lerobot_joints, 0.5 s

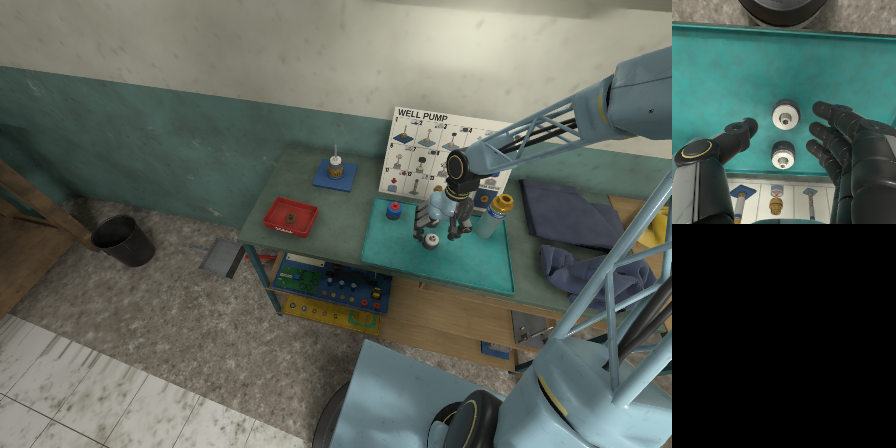R joints 13 30 32 122 -28 36 -60, 586 126 74, 0 0 -100, -14 99 0, 69, tips 0 -47 176, 30 45 178, 0 45 178, -30 45 178. Torso joints 469. Camera 8 231 792, 55 22 -81, 37 -93 0
{"j1.pos": 13.4, "j2.pos": 30.0, "j3.pos": 32.4, "j4.pos": 121.7, "j5.pos": -27.6, "j6.pos": 35.7, "j7.pos": -59.9, "grip.pos": 46, "thumb_x.pos": 0.0, "thumb_y.pos": -47.4, "thumb_z.pos": 175.6, "index_x.pos": 30.3, "index_y.pos": 45.2, "index_z.pos": 177.9, "middle_x.pos": 0.0, "middle_y.pos": 45.2, "middle_z.pos": 178.2, "ring_x.pos": -30.3, "ring_y.pos": 45.0, "ring_z.pos": 178.0, "t1.pos": 469.4}

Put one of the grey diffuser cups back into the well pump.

{"j1.pos": 12.1, "j2.pos": 31.4, "j3.pos": 31.0, "j4.pos": 121.8, "j5.pos": -29.0, "j6.pos": 34.1, "j7.pos": -58.6, "grip.pos": 39, "thumb_x.pos": 0.0, "thumb_y.pos": -40.4, "thumb_z.pos": 175.6, "index_x.pos": 30.3, "index_y.pos": 38.2, "index_z.pos": 177.9, "middle_x.pos": 0.0, "middle_y.pos": 38.2, "middle_z.pos": 178.2, "ring_x.pos": -30.3, "ring_y.pos": 38.0, "ring_z.pos": 178.0, "t1.pos": 469.3}
